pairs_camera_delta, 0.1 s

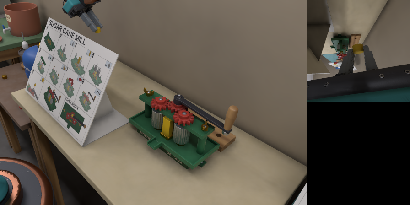R -214 -282 999, 61 78 16, 44 -50 75, 23. Base. Camera 591, 4 -82 -57

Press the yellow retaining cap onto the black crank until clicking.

position x=+58 y=+30 z=-39 rotation rx=-0.3 ry=+1.0 rz=+0.2 grip=-23 | base forward=+0 left=+0 turn_left=+0.0
